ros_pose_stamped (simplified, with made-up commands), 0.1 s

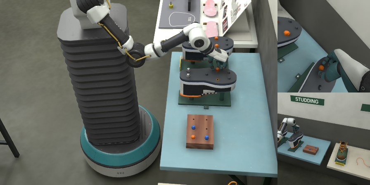R 573 -302 182, -1 -1 -100, 100 5 -1, 14, tips 15 26 124, 15 67 125, 7 43 73, -10 40 65, -22 39 58. Base. Camera 264 -1600 1338, -4 71 -70, 100 -2 -8
pose: {position: {x: 0.5726, y: -0.3020, z: 0.1822}, orientation: {x: 0.688, y: 0.726, z: -0.007, w: 0.002}}
gripper: {position: 0.0141}
thumb: {thumb_x: 0.0151, thumb_y: 0.0261, thumb_z: 0.1243}
index: {index_x: 0.0153, index_y: 0.0672, index_z: 0.1254}
middle: {middle_x: 0.0066, middle_y: 0.0432, middle_z: 0.0731}
ring: {ring_x: -0.0098, ring_y: 0.0401, ring_z: 0.0653}
little: {little_x: -0.0215, little_y: 0.0389, little_z: 0.0577}
base: {forward: 0.0000, left: 0.0000, turn_left: 0.000}

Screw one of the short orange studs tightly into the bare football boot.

pose: {position: {x: 0.5721, y: -0.3018, z: 0.1802}, orientation: {x: 0.500, y: 0.866, z: -0.002, w: -0.002}}
gripper: {position: 0.0143}
thumb: {thumb_x: 0.0153, thumb_y: 0.0258, thumb_z: 0.1243}
index: {index_x: 0.0152, index_y: 0.0670, index_z: 0.1253}
middle: {middle_x: 0.0065, middle_y: 0.0433, middle_z: 0.0740}
ring: {ring_x: -0.0099, ring_y: 0.0401, ring_z: 0.0658}
little: {little_x: -0.0215, little_y: 0.0389, little_z: 0.0597}
